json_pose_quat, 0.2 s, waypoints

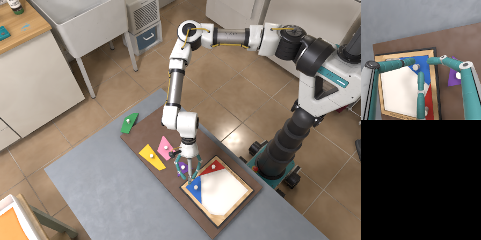R 581 -178 93, 30 35 -89, -57 -68 -46, 28, tips 0 -20 199, 18 10 199, -18 10 200. Base. Camera 881 90 1233, -36 -38 -85, -73 69 0
{"arm": {"position": [0.581, -0.178, 0.093], "rotation": [0.220, -0.914, 0.330, -0.083], "gripper": 0.028, "thumb": [0.000, -0.020, 0.199], "index": [0.018, 0.010, 0.199], "middle": [-0.018, 0.010, 0.200]}, "base": [0.000, 0.000, 0.000]}

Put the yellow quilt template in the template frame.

{"arm": {"position": [0.585, -0.198, 0.093], "rotation": [0.212, -0.874, 0.424, -0.107], "index": [0.018, 0.010, 0.200], "middle": [-0.018, 0.010, 0.199]}}
